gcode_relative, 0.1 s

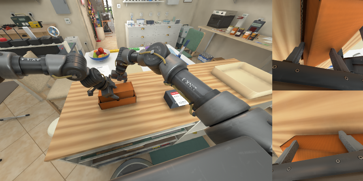R 685 7 55, -1 37 -93, 2 -93 -37, 108. L 552 12 111, 29 -41 -86, 95 3 30, 67. Base. Head -14 46. Camera 128 -19 546, 67 -17 -72, -24 -97 0

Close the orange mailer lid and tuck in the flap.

T2 G91 G1 X-3.4 Y-0.1 Z-3.5 A-0.3 B3.7 C-0.1 S85.0
